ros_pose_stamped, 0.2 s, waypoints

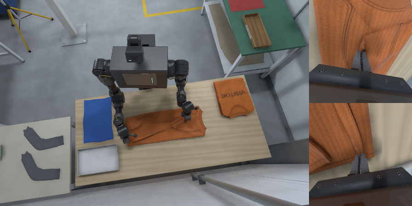R 471 -141 32, 19 3 -98, 97 16 19, 4. L 277 348 40, 20 4 -98, 97 16 20, 4. Base. Camera 660 162 1590, -32 -6 -95, -3 100 -5
right_pose: {position: {x: 0.4711, y: -0.1414, z: 0.0321}, orientation: {x: 0.645, y: 0.758, z: 0.074, w: 0.062}}
right_gripper: {position: 0.0044}
left_pose: {position: {x: 0.2768, y: 0.3479, z: 0.0397}, orientation: {x: 0.644, y: 0.758, z: 0.079, w: 0.064}}
left_gripper: {position: 0.0040}
base: {forward: 0.0000, left: 0.0000, turn_left: 0.000}

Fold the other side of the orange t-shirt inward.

right_pose: {position: {x: 0.4711, y: -0.1417, z: 0.0321}, orientation: {x: 0.646, y: 0.759, z: 0.062, w: 0.054}}
right_gripper: {position: 0.0194}
left_pose: {position: {x: 0.2753, y: 0.3476, z: 0.0400}, orientation: {x: 0.644, y: 0.759, z: 0.073, w: 0.060}}
left_gripper: {position: 0.0190}
base: {forward: 0.0001, left: 0.0000, turn_left: -0.001}
